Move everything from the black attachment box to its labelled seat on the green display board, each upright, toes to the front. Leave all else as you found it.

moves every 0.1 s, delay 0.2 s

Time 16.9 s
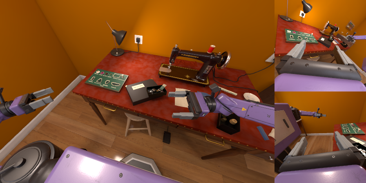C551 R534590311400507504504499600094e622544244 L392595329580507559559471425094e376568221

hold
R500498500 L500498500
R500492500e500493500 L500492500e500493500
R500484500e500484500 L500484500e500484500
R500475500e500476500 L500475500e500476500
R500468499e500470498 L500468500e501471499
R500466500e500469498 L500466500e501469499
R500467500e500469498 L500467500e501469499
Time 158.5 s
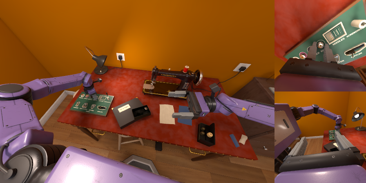C551 R533589311400507504504499600094e622544244 L410664374499600500555500417026e385571304

L504462499500502499500
L511461498501505498500
L523462494501510495500
L537466490502518492500
L552473486503525489500
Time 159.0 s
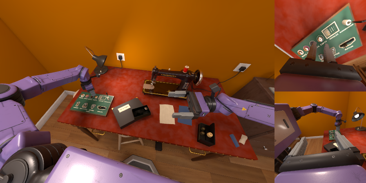C551 R533589311400507504504499600094e622544244 L412651374500600501553501415026e382567300

L562481483504530487500
L569489481505533486500
L572494480505534485500
L573497480505534485500
L573499479504535484500
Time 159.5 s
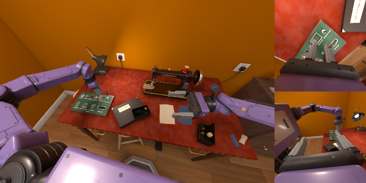C551 R533589311400507504504499600094e622544244 L432642368515599503521500402026e381566299

L573499478504535484500
L573499478505535484500
L573499478505535484500
L573499478505535484500
L573499477505535484500
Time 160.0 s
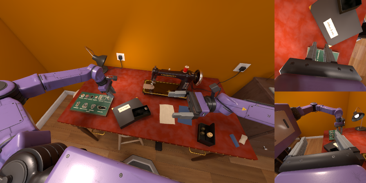C551 R533589311400507504504499600094e622543244 L460641360535594497475506403026e387565305

L572499477505535483500
L572499477505535483500
L571500477505535484500
L571501476505534484500
L564508477504530486500
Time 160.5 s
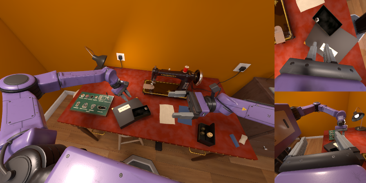C551 R533589311400507504504499600094e622543244 L488641352549586483437521426026e398568315

L552520480503522489500
L536527485502514493500
L521527490501507496500
L511521494
L505514497
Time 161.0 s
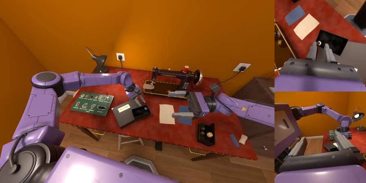C551 R533589311400507504504499600094e622543244 L509646344553579469420535451026e411574323

hold
hold
hold
hold
hold
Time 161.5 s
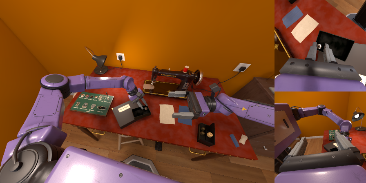C551 R533589311400507504504499600094e622543244 L511651343553579469420536452026e413576323

hold
L501501500500500500486
L502503499
L503505498
L503507498
L503507498
L503507498
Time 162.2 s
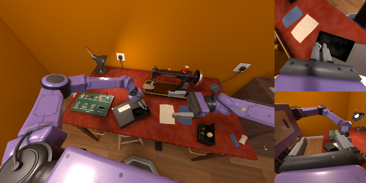C551 R533589311400507504504499600094e622544244 L511652343553579469420536452012e413577323

L503507498
L503507498
L503507498
L503507498
L503506498
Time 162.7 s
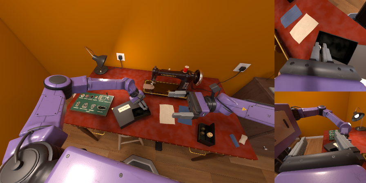C551 R533589311400507504504499600094e622543244 L513655342553579469420536452012e415578324

hold
hold
hold
hold
hold
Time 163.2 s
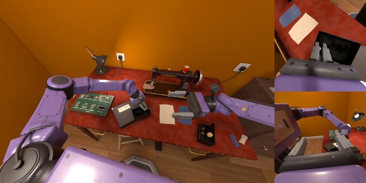C551 R533589311400507504504499600094e622543244 L513656342553579469420536452012e415579324

L501502499
L501503499
hold
L500502500
L500502500
L500502500
L500502499
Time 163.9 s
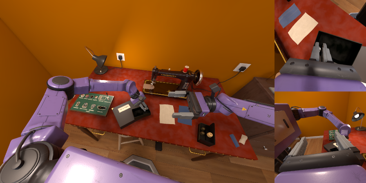C551 R533589311400507504504499600094e622543244 L514657341553579469420536452012e416580324

L500502499
L500502499
L500503499
hold
L500500500
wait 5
L499500500
L499500500499500500500
L497500500
L495500499
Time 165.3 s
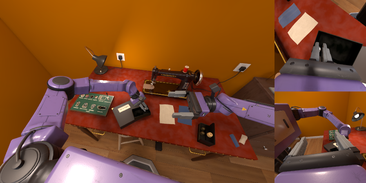C551 R533589311400507504504499600094e622544244 L514658341553579469420536452012e416580324

L494500498
L494500498
L494500498
L493500498
L493500498
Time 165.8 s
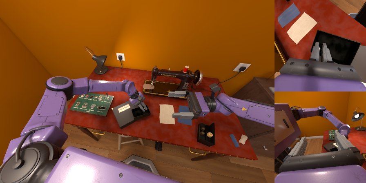C551 R533589311400507504504499600094e622544244 L512658341554578468420535452012e414580323

L493500498
L493500498
L493500498
L494500498
hold
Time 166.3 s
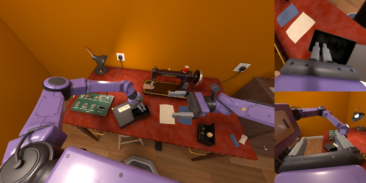C551 R533589311400507504504499600094e622544244 L509658340554578468420535452013e412580322

L498500499
hold
hold
L499496501
L499491501
L499485502
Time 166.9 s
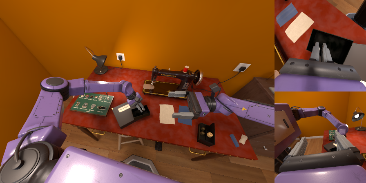C551 R533589311400507504504499600094e622544244 L508658340553578468420535452012e411579322

L499481502
L499484502
L499490501
hold
hold
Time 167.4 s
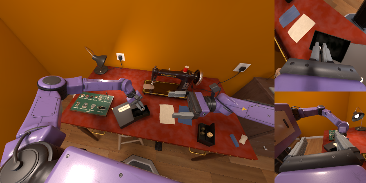C551 R533589311400507504504499600094e622544244 L507652341553578468420535452012e409577322

hold
L501494501498492502524
L501489501495483505500
L502488502492474507500
L502492502490469509500
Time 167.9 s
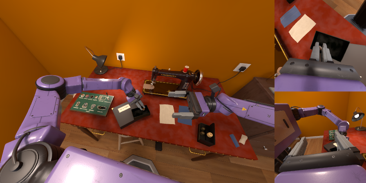C551 R533589311400507504504499600094e622544244 L507651341554579470422533447012e409576321

L502497502489466509500
L502499503488465510500
L502501502488464510500
L502500503488464510500
L501501502488464510500
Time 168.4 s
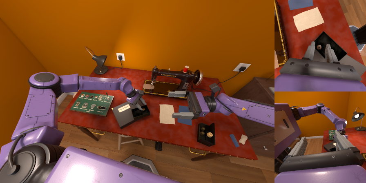C551 R533589311400507504504499600094e622544244 L508649342554582482450515415036e407571321

L501501502488464510500
L501501502488464510500
L501501502489464510500e515479504
L500501502489464510500
L500501502489464510500
